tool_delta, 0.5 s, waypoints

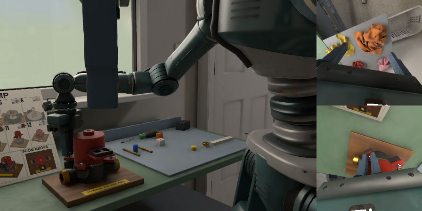R -274 298 907, 0 100 0, 36 0 93, 10. L -47 28 277, 0 100 0, 12 0 -99, 110. Base. Camera 393, 0 17 99, 100 0 0

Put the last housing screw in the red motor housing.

R500500501500500500497 L500500500 B500500500
